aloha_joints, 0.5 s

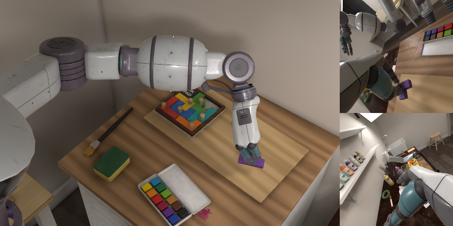R joints 22 9 32 140 -15 -97 87, 503 -559 281, 85 -11 -52, -23 -96 -17, 119, tips 21 -14 152, 30 130 154, 6 130 155. L joints 81 23 -79 79 111 -72 -100, 672 -91 99, 20 -27 -94, 78 62 -1, 1, tips 21 -43 153, 24 -73 155, 9 -55 79. Torso joints 553. Base. Camera -23 -399 1082, 51 44 -74, 65 -76 -1
[1.418, 0.397, -1.381, 1.379, 1.935, -1.265, -1.741, 0.00, 0.021, -0.043, 0.153, 0.024, -0.073, 0.155, 0.009, -0.055, 0.079, 0.379, 0.152, 0.559, 2.445, -0.254, -1.687, 1.520, 1.00, 0.021, -0.014, 0.152, 0.030, 0.130, 0.154, 0.006, 0.130, 0.155, 0.553, 0.000, 0.000, 0.000]

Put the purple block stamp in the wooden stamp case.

[1.410, 0.527, -1.393, 1.522, 1.810, -1.012, -1.374, 0.00, 0.022, -0.051, 0.151, 0.025, -0.064, 0.153, 0.009, -0.055, 0.079, 0.380, 0.153, 0.558, 2.445, -0.256, -1.687, 1.520, 1.00, 0.021, -0.014, 0.152, 0.030, 0.130, 0.154, 0.006, 0.130, 0.155, 0.553, 0.000, 0.000, 0.000]
